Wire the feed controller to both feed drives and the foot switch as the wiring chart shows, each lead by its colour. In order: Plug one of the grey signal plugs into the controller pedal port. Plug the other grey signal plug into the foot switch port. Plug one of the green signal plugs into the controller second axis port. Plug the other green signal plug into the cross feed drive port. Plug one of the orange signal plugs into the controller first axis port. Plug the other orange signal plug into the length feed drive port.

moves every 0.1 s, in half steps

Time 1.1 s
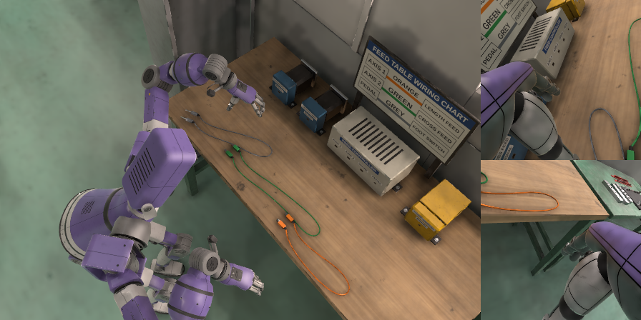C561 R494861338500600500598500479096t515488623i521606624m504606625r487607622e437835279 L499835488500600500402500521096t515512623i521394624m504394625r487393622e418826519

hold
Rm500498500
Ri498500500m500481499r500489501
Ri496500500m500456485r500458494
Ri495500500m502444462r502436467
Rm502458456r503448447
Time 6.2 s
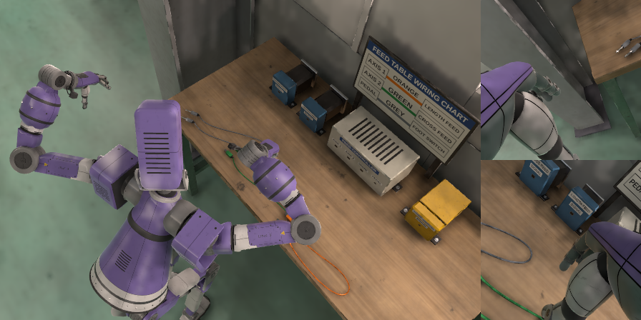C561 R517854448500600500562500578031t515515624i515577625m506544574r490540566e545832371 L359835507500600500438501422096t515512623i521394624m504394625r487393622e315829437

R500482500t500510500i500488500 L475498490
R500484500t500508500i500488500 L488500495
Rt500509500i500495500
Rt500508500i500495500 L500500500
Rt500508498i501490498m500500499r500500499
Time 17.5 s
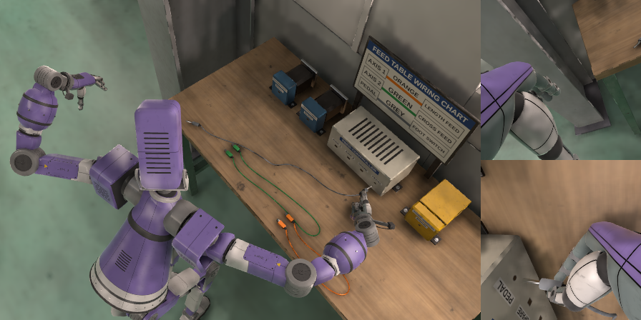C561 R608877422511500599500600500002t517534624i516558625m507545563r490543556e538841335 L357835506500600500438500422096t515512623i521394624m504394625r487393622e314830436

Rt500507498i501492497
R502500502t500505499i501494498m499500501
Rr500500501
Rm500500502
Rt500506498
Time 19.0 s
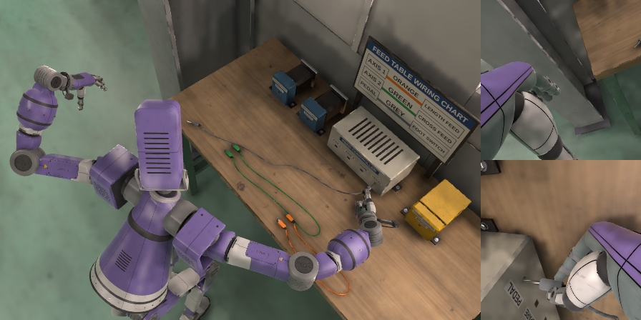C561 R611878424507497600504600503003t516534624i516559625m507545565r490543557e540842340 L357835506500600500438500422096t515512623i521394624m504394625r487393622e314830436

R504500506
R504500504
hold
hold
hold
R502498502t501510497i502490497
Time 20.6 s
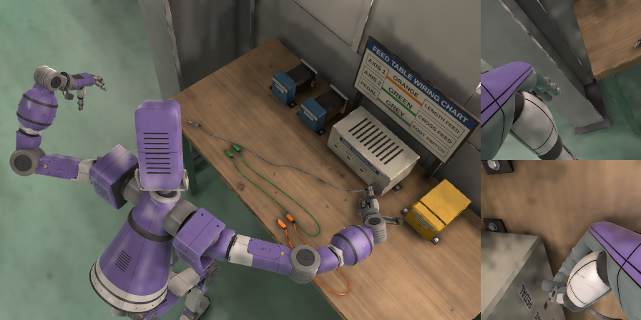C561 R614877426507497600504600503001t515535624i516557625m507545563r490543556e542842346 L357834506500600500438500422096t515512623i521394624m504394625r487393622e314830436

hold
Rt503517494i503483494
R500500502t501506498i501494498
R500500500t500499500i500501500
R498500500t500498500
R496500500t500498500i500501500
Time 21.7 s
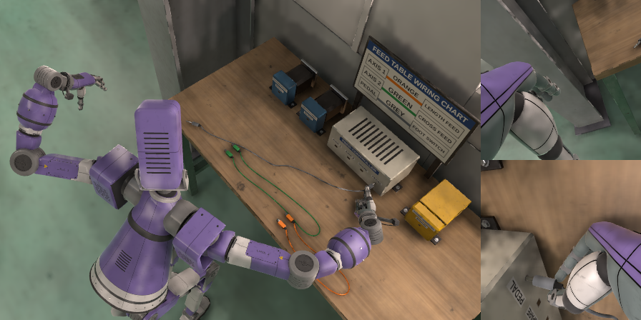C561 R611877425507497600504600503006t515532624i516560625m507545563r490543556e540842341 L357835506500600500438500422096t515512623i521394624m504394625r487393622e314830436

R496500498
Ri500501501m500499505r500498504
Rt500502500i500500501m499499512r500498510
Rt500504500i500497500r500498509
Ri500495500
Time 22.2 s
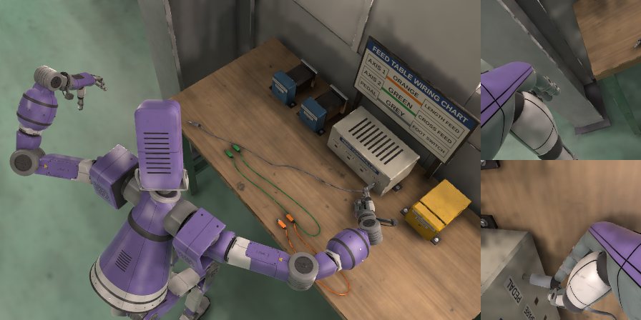C561 R610877425507497600504600503003t515533624i516560625m506543573r490540564e540842340 L357835506500600500438500422096t515512623i521394624m504394625r487393622e314830436

Rt499504500i500495500
Rt499504500i500496500
Rt500504500i500500499
Rt500505500i500500499
Rt500505500
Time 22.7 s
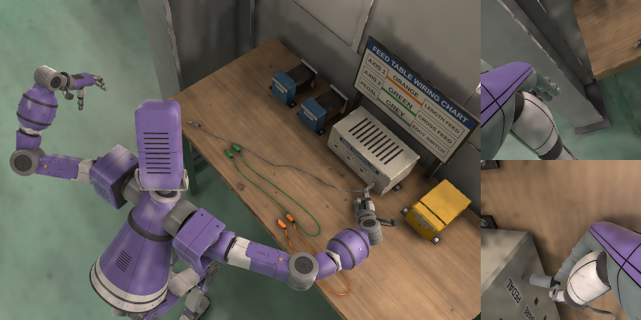C561 R610877425507497600504600503000t515537625i516558625m506544575r490540566e540842340 L357835506500600500438500422096t515512623i521394624m504394625r487393622e314830436

Rt500506500i500500501
Rt500507499i500500501
Rt501510497i501492498m500500499
Rt502516494i503484494m500500497r500500497
Rt502521491i504478491
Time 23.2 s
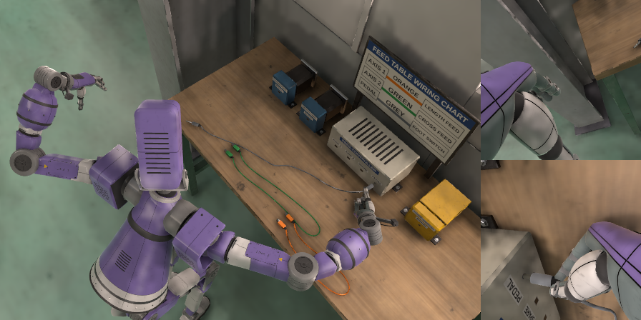C561 R610877425507497600504600503000t515541625i516558626m506544574r490540565e540842340 L357835506500600500438500422096t515512623i521394624m504394625r487393622e314830436

R504500504m500500497r500500497
R510498505t502522491i503478491m500500497r500500497
R517498509t502524490i503476490m500500497
R521496513t503526489i502474488m500500497r500500497
R527494516t503528487i501474487m500500497r500501497
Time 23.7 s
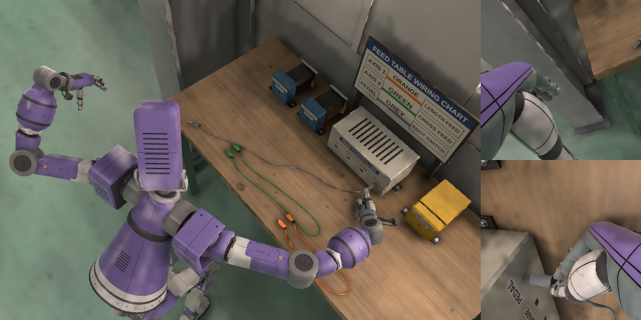C561 R611877425506498600503600502000t514541625i519557626m506544569r490540561e541842342 L356834506500600500438500422096t515512623i521394624m504394625r487393622e314830436

R527494520m500500497
R527494520m500500497r500501497
R529494520
Rt506527488i505474488m500500497r500501498
hold
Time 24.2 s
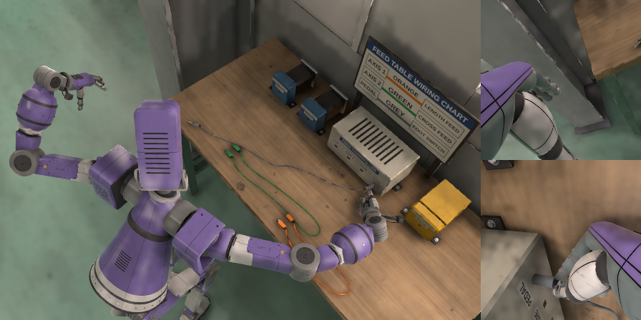C561 R614877427506498600503600502000t512542624i516557626m506544565r490542556e542843347 L356835506500600500438500422096t515512623i521394624m504394625r487393622e314830436

hold
hold
R506498506502502498500t506524490i504477490
R500500502502502500500t505510495i502488495m500500504r500499504
R500500500500500500500t504494499i500501499m500499509r500497507
R502498496t502489500i498506500r500497507
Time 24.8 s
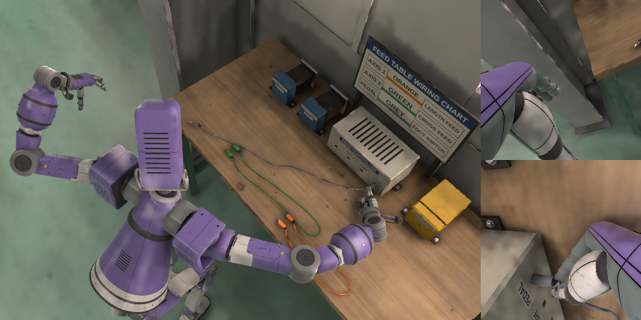C561 R614877427506498600503600502000t513539624i516557625m506544567r490541559e542842346 L357835506500600500438500422096t515512623i521394624m504394625r487393622e314830436

R507496480t502489500i499508500m500500503r500499506
R509488459502498496500i499507500m500500502r500501504
R504468444503488486500t500497500i500503500m500500502
R490446441504478474500i500500501m500500502
R471434454506468464500t500501500i500499500m500500502
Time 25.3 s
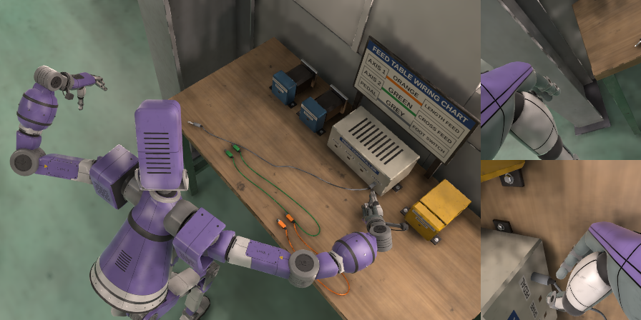C561 R614871417498496600512599504010t515529624i515565625m506543573r490540566e540842341 L357835506500600500438500422096t515512623i521394624m504394625r487393622e314830436

R450432475505462456500
R425456513505462458500
R409482546505466462500
R398498567506468464500
R396502571506470466500
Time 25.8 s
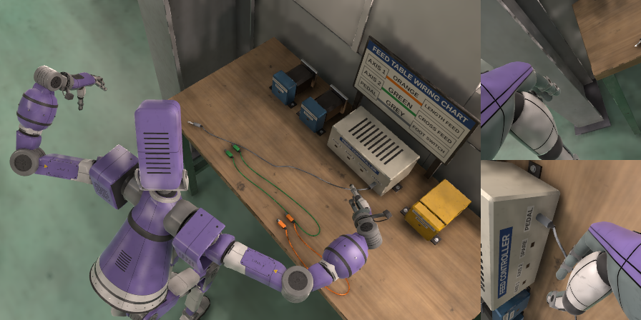C561 R592861422466499594545588517009t515530624i515564625m506543574r490540566e535841329 L357835506500600500438500422096t515512623i521394624m504394625r487393622e314830436

R400502569506470468500
R400502569506470466500
R398502571506470466500
R397502573504470466500
R398502571504470466500e511494519 Le502500500
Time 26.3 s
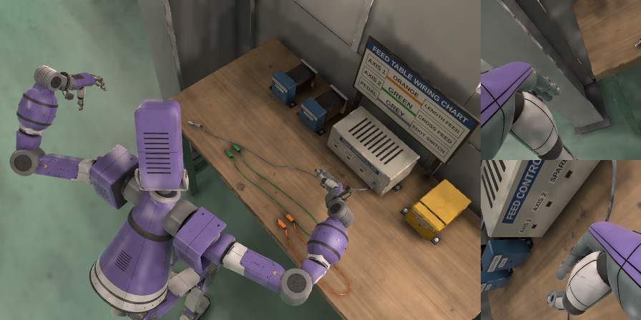C561 R565862440443510582563570535009t515530624i515564625m506543574r490540566e535841329 L357835506500600500438500422096t515512623i521394624m504394625r487393622e314830436

R398502569504472468500e514492527
R398498571506472468500e518492535
R396504571504470468500e521492545
R398502571504470466500e524488553
R396500571506470466500
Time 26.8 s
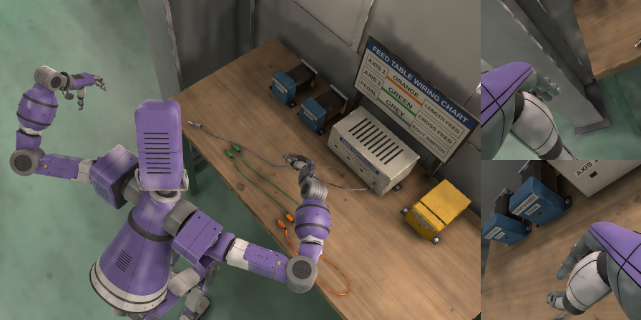C561 R538864458429527565569547555009t515530624i515564625m506543574r490540566e539839339 L357834506500600500438500422096t515512623i521394624m504394625r487393622e314830436

R395500573506472466500
R396502571504472468500
R396502571504472468500e518474589
R394506571504474470500e513470599
R394508571504476470500e505470606
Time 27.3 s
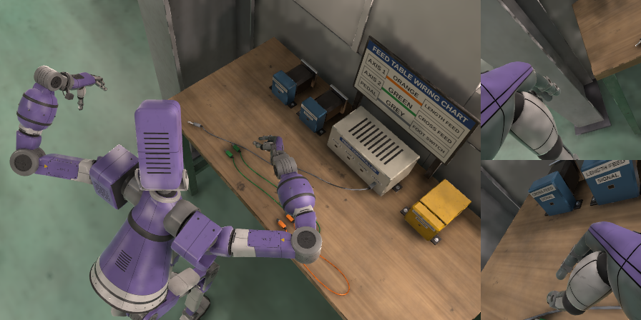C561 R510865476425547547563525574009t515530624i515564625m506543574r490540566e544833361 L357834506500600500438500422096t515512623i521394624m504394625r487393622e314830436

R394512569504476472500e499480608
R396512569504476472500e490486615
R398516569504478474500e482492615
R398518569504480476500e472496616 Le500500502
R400520567505482478500e463504613
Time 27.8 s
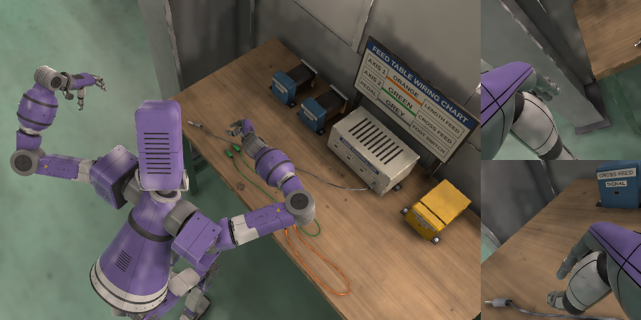C561 R483870494430564534549508587009t515530624i515564625m506543574r490540566e541829391 L357835506500600500438500422096t515512623i521394624m504394625r487393622e314830436

R412518558503486482500e460504597 Le500496496
R427518547503488486500e461500579
R446512536503492490500e468502558
R462512525501494492500
R479506515
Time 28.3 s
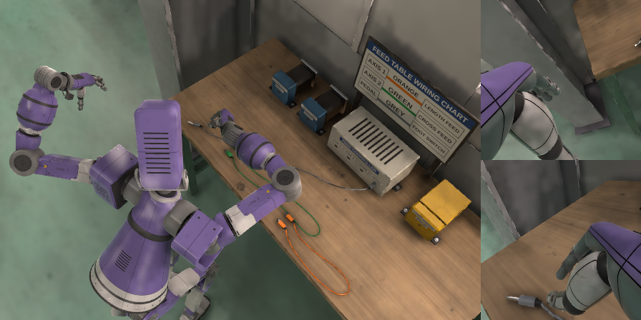C561 R465874505436571528540501591009t515530624i515564625m506543574r490540566e532830410 L357835506500600500438500422096t515512623i521394624m504394625r487393622e314830436

R491500509502498498500
hold
hold
hold
R484504503
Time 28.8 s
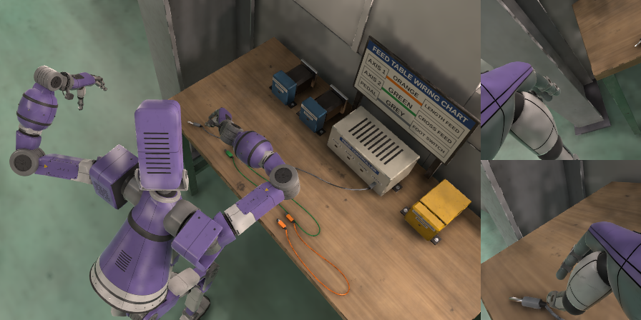C561 R464874506436572528540500592009t515530624i515564625m506543574r490540566e531830411 L357835506500600500438500422096t515512623i521394624m504394625r487393622e314830436

R466512508498498500500
R453524513
R453534513500498500500
R465542510500498500500
R482542505
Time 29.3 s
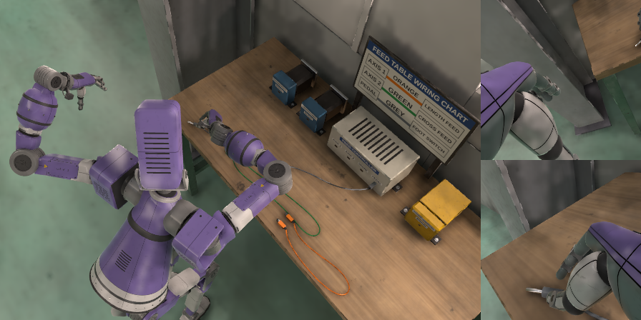C561 R453882509436572526538500593009t515530624i515564625m506543574r490540566e526836419 L357835506500600500438500422096t515512623i521394624m504394625r487393622e314830436

R492534503
R496522500
R500512500
R500506500
R500504500
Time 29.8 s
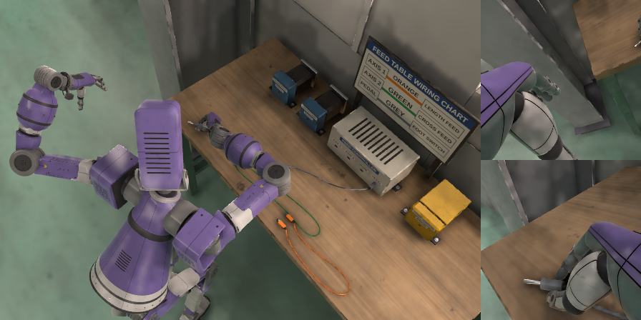C561 R453886509436572526538500593009t516530624i515564625m506543574r490540566e526841420 L357835506500600500438500422096t515512623i521394624m504394625r487393622e314830436

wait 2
Rt499503499i500498499
Rt500507498i501493498m500500497r500500498
Rt501512497i502488497r500500497
Rt501511497i502489497m500500497r500500497
R500496500t500505499i501495499m500500497r500500497
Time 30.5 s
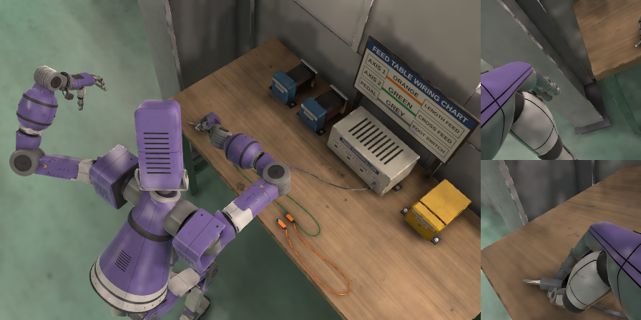C561 R453887509436572526538501593002t516535623i516559624m506543571r490541563e526841420 L357835506500600500438500422096t515512623i521394624m504394625r487393622e314830436

R500480500500502502500t499501500i500499500m500500497r500500497
R502458498498506506500m500500497e502468496
R514434493499510512500t500503499i500497499m500500497r500500497e513460483
R533424486497516518500t501504499i500496499m500500497
R568440471496522524500r500501498
